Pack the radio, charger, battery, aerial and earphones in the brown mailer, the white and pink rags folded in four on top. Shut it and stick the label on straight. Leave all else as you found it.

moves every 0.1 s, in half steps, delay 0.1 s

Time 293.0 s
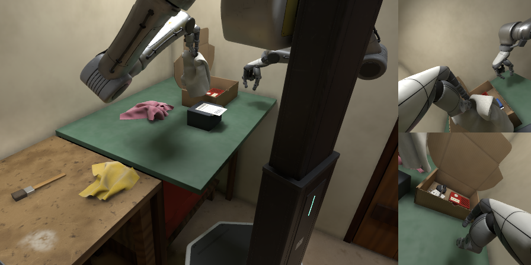C530 R567605556500600500433500574017t515528634i517574636m507547580r489543571e656555487 L501560534517593533456537418000t516463634i519447635m507452568r489453560e443554425

L524498544500498500500t503470488
L526498545t503470488
L526498545t503470488
L524496544t503470488
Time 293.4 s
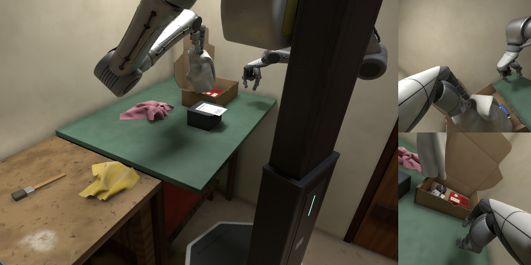C530 R567605556500600500433500574017t515528634i517574636m507547580r489543571e656555487 L507560545517593533457537418000t516463634i519447635m507452568r489453560e448555436

L524498544t503470488
L526498545t503470488
L526496545t503470488
L524496544t503470488
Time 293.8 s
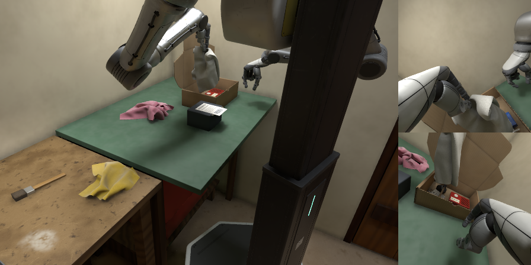C530 R567605556500600500433500574017t515528634i517574636m507547580r489543571e656555487 L513560557517593533456537418000t516463634i519447635m507452568r489453560e455553449

L524498544t503470488
L524496544t503470488
L524496544t503470488
L526496545t503470488
